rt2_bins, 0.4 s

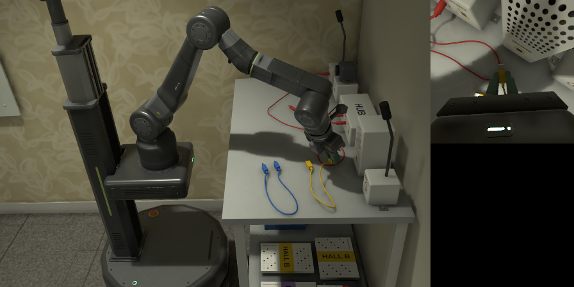R 658 -206 43, 34 26 -90, 61 -79 1, 15. Base. Camera 451 -1299 843, -11 83 -55, 99 7 -9

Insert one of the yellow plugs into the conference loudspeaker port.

0 132 130 131 128 129 30 242 128 128 128
